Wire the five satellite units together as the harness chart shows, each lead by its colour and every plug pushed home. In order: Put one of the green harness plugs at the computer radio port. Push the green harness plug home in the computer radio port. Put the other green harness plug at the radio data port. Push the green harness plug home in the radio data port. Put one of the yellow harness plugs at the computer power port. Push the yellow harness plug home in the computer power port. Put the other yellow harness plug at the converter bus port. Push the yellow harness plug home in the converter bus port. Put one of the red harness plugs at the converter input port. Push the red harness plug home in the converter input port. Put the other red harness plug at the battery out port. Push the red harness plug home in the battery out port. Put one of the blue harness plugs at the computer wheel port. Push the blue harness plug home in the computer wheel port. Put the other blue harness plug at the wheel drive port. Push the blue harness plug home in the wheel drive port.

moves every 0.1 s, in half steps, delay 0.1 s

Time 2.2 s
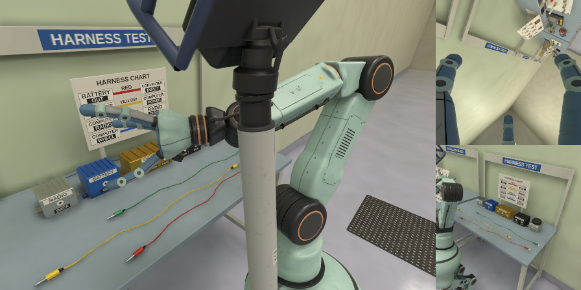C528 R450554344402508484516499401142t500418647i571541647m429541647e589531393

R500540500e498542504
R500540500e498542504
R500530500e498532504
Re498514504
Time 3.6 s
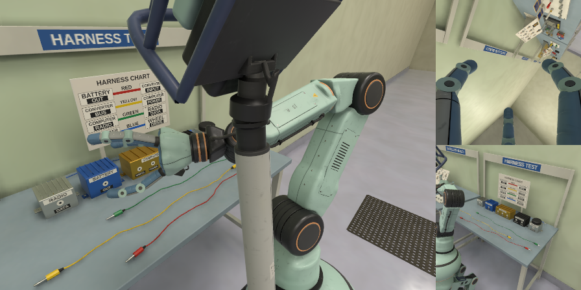C528 R450563344402508484516499401101t500445653i552530652m448530652e588541394

Rt500539488i483490498m517490498
Rt500538481i488493497m512493497
Rt500533476i491495497m509495497
Rt500528473i493496496m507496496
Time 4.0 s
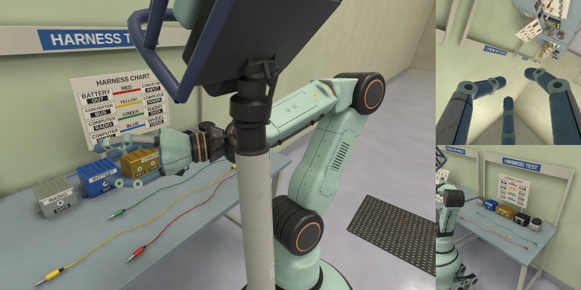C528 R450563344402508484516499401036t500493642i530518651m470518651e588541394

Rt500522477i495497497m505497497
Rt500516481
Rt500508485
hold
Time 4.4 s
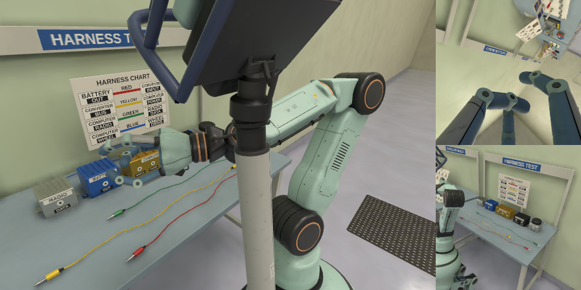C528 R450563344402508484516499401037t500525612i523514647m477514647e588541394

R496500504500502500500t500500494
R491500513498506498500t500500496
R483502526498512498500t500500497
R474504543496518496500t500500498
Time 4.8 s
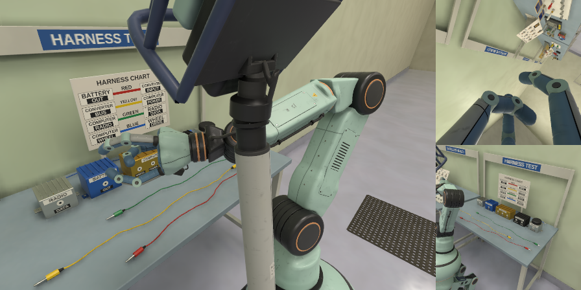C528 R449563346401508486514498401038t500528602i523513647m477513647e588541393

R468506558494524497500
R464508574493530495500
R460510591493536495500t500500501
R460514611491544495500
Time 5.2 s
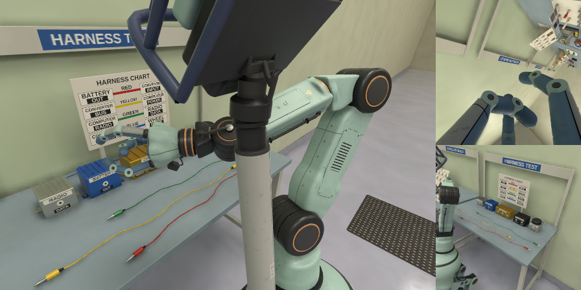C528 R443564358401511503497494400038t500528600i523513647m477513647e585537386

R464518629491550493500
R474524646491556493500t500500502
R485530661491560493500
R501534673489566493500
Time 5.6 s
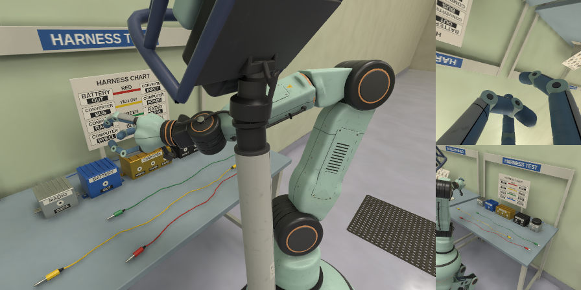C528 R436568387408517536462489408039t500528601i523513647m477513647e576531376

R522538685489570493500
R543542692491574493500
R564536696489578493500
R579526693485578494500
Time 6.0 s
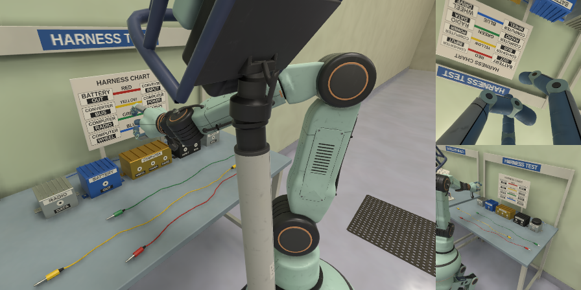C528 R441576428437525574422486439039t500528602i523513647m477513647e560527368

R591524685480578498500
R592538677471582513500
R591560669467586534500
R596574661469590546500
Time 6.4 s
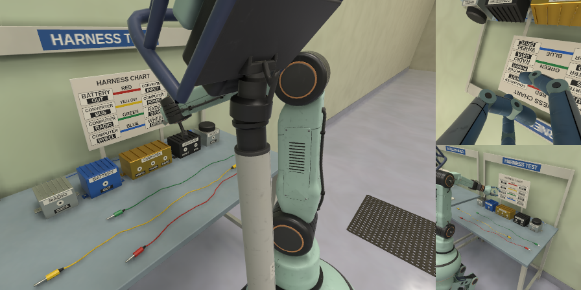C528 R461583470486539591402478495039t500528602i523513647m477513647e540528372

R607582651473590551500
R616586638479586551500
R622588626485584550500
R623586613489582549500
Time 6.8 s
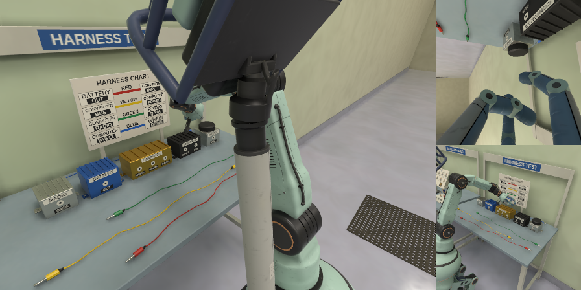C528 R486601503525560576434453559039t500528602i523513647m477513647e523536391

R624584601493576547500
R620578588497570545500
R617572576498566540500
R612566564500560538500
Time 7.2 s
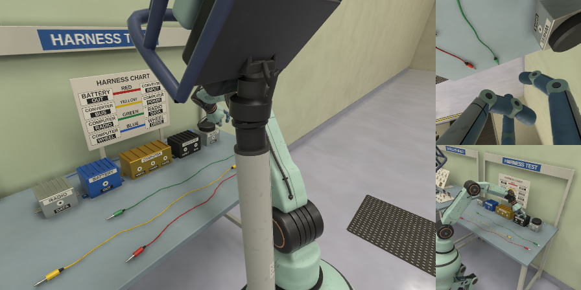C528 R513620524539576552497444583039t500528602i523513647m477513647e522549414

R603558555504552534500
R591548542503544528500
R578538534503536524500
R563530527504530520500
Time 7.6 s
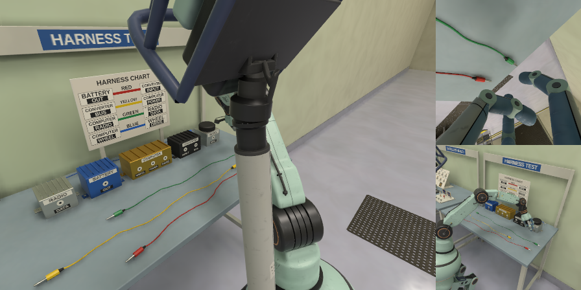C528 R536634536537585537544449574039t500528602i523513647m477513647e529560429

R548524519504522514500
R531516511503514510500
R517506506502508504500
R504502502
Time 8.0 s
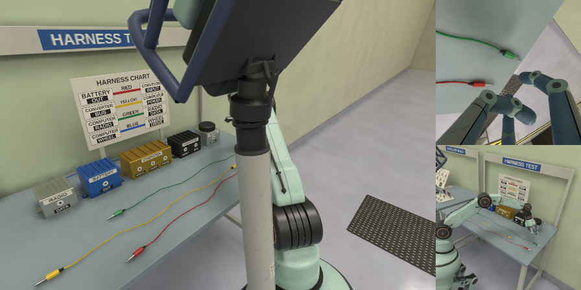C528 R547639540533589532562454563038t500528602i523513647m477513647e535565434

R500500500500500500500
hold
hold
R498520514
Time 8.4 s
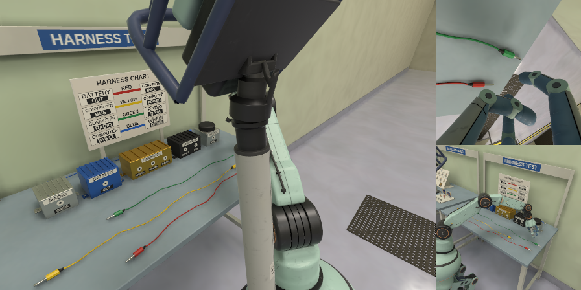C528 R548639540533589532563454562039t500528602i523513647m477513647e535566435

R497538526
R497550528
R496554523
R498552514
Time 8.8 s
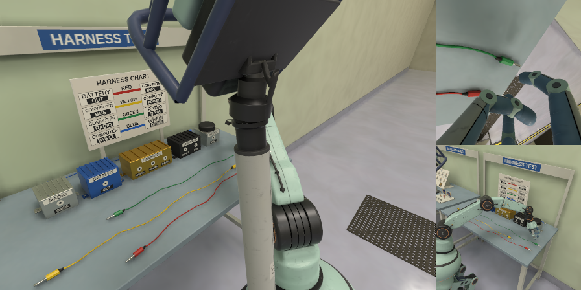C528 R547646545533589532563454562039t500528602i523513647m477513647e535572439

R499548510
R499542506
R498538504
R498530502
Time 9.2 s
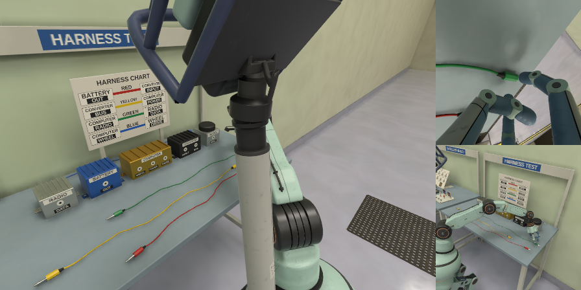C528 R547657547533589532563454562039t500528602i523513647m477513647e535579443

R500524502
R500514502
hold
hold
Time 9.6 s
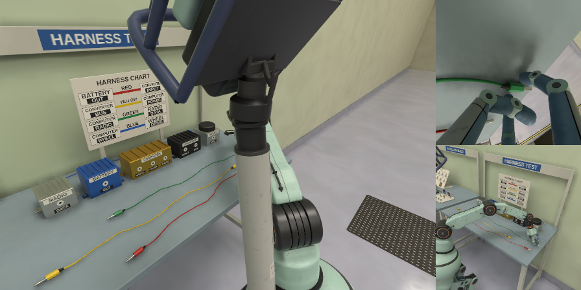C528 R547662547533589532563454562039t500528602i523513647m477513647e535581444

hold
Ri492495500m508495500
Ri484491495m516491495
Ri480489490m520489490
Ri481489489m519489489
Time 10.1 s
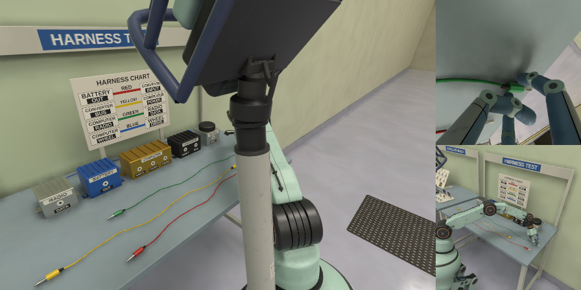C528 R547662547533589532563454562029t500528602i517510646m483510646e535581444

Ri481491487m519491487
Ri480494487m520494487
Ri479497487m521497487
hold
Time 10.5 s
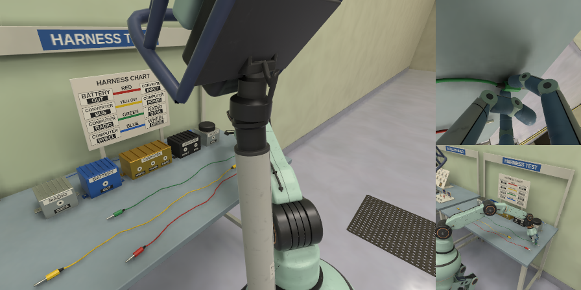C528 R547662547533589532563454562020t500528602i512501642m487501642e535581444

Rt500500499i479499489m521498489
hold
hold
R491474493500498500500
R480446484500496500500
